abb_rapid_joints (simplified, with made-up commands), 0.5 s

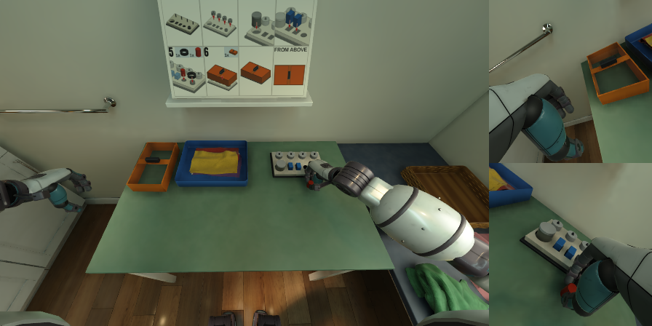R joints 26 57 -31 122 24 -60 45, 575 -291 35, 4 0 -100, 100 9 4, 16, tips 22 38 153, 30 74 154, 6 75 155. L joints 38 111 -58 130 30 -32 85, 440 548 161, -1 -1 -100, -97 -26 1, 56, tips 22 -19 154, 30 -96 155, 6 -96 155. Torso joints 510. Base. Head 0 52. Camera 170 0 693, 61 0 -79, 0 -100 0
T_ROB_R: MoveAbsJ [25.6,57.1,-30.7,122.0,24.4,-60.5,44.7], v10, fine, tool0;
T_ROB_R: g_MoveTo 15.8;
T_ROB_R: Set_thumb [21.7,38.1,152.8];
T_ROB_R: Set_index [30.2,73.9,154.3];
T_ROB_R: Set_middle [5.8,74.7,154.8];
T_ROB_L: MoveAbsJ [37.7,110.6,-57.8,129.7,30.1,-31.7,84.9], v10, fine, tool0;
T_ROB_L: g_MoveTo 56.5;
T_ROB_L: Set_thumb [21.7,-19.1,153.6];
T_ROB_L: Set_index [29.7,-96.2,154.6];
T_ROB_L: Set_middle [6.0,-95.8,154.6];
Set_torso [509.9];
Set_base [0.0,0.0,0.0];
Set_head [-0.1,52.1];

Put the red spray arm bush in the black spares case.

T_ROB_R: MoveAbsJ [26.1,57.5,-30.4,122.7,25.3,-61.3,44.6], v10, fine, tool0;
T_ROB_R: g_MoveTo 0.9;
T_ROB_R: Set_thumb [22.1,44.3,151.4];
T_ROB_R: Set_index [30.0,71.5,153.7];
T_ROB_R: Set_middle [5.9,71.7,153.8];
T_ROB_L: Set_thumb [21.8,-19.2,153.6];
T_ROB_L: Set_index [29.7,-96.4,154.6];
T_ROB_L: Set_middle [6.2,-95.2,154.5];
